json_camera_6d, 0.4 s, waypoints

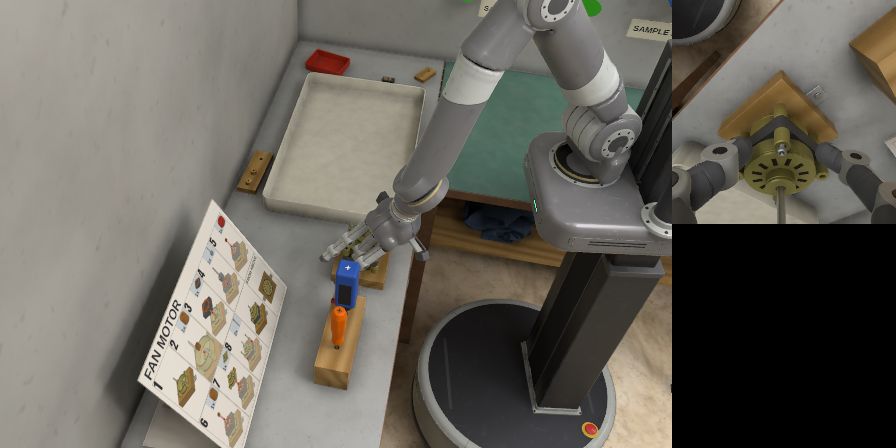R 92 57 1498, -24 47 85, -83 36 -43, 56, tips 0 -41 176, 30 123 158, 0 39 178, -30 122 159. Camera 1255, 3 -67 -74
{"arm": {"position": [0.092, 0.057, 1.498], "rotation": [0.504, 0.809, -0.303, -0.830, 0.356, -0.430], "gripper": 0.056, "thumb": [0.000, -0.041, 0.176], "index": [0.030, 0.123, 0.158], "middle": [0.000, 0.039, 0.178], "ring": [-0.030, 0.122, 0.159]}}

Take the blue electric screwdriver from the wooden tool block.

{"arm": {"position": [0.092, 0.055, 1.495], "rotation": [0.504, 0.809, -0.304, -0.830, 0.356, -0.430], "gripper": 0.060, "thumb": [0.000, -0.043, 0.176], "index": [0.030, 0.125, 0.157], "middle": [0.000, 0.041, 0.178], "ring": [-0.030, 0.124, 0.157]}}
